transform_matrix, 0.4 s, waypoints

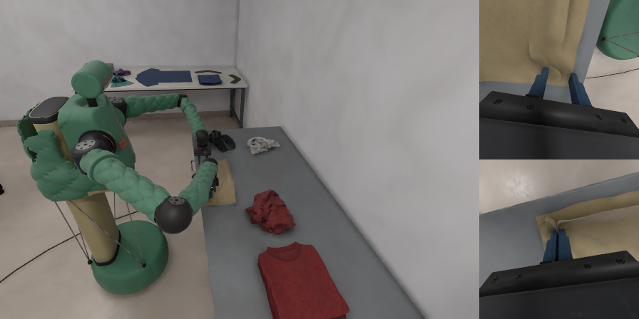R 592 -211 839, 0 0 -100, -1 100 0, 2. L 580 132 819, 0 0 -100, -99 11 0, 38. Base. Camera 492 -1208 1814, 20 79 -58, 98 -21 5
right matrix: -1.000 -0.006 0.000 0.592 -0.006 1.000 -0.004 -0.211 0.000 -0.004 -1.000 0.839; gripper: 0.002
left matrix: -0.109 -0.994 -0.002 0.580 -0.994 0.109 0.000 0.132 0.001 0.002 -1.000 0.819; gripper: 0.038
base: 0.000 0.000 0.000

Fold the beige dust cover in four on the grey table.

right matrix: -1.000 -0.006 0.001 0.592 -0.006 1.000 -0.004 -0.211 -0.001 -0.004 -1.000 0.839; gripper: 0.000
left matrix: -0.111 -0.994 -0.001 0.580 -0.994 0.111 -0.002 0.132 0.002 0.001 -1.000 0.814
